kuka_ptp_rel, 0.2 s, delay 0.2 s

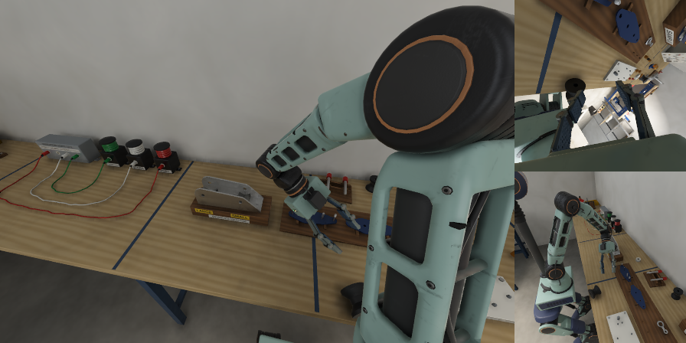R joints -8 21 22 120 -40 85 9, 341 -20 149, -18 -74 -65, 73 -54 42, 72. Torso joints 269. Base. Camera 4 152 616, 76 15 -64, 20 -98 0

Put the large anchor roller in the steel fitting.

PTP_REL {A1 0.34, A2 -1.18, A3 -1.31, A4 0.51, A5 1.59, A6 -1.24, A7 6.34}
GRIP(78.1)
